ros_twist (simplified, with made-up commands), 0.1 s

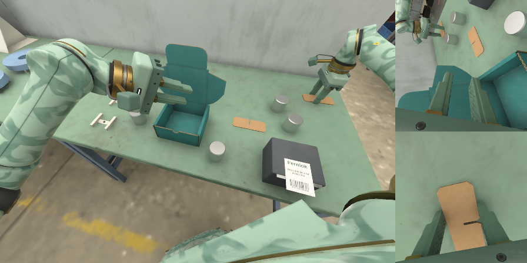R 469 -646 12, -1 0 -100, 84 -54 -1, 45. L 462 -89 186, 0 -87 -49, -1 49 -87, 24. Base. Head -20 54. Camera 189 -25 421, 55 -20 -81, -34 -94 0

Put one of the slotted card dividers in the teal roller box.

right_twist: {linear: {x: 0.000, y: 0.000, z: 0.000}, angular: {x: 0.00, y: 0.00, z: 0.00}}
right_gripper: {position: 0.039}
left_twist: {linear: {x: 0.000, y: 0.000, z: 0.000}, angular: {x: 0.00, y: 0.00, z: 0.00}}
left_gripper: {position: 0.024}
cmd_vel: {linear: {x: 0.000, y: 0.000}, angular: {z: 0.00}}
head: {pan: 0.00, tilt: 0.00}
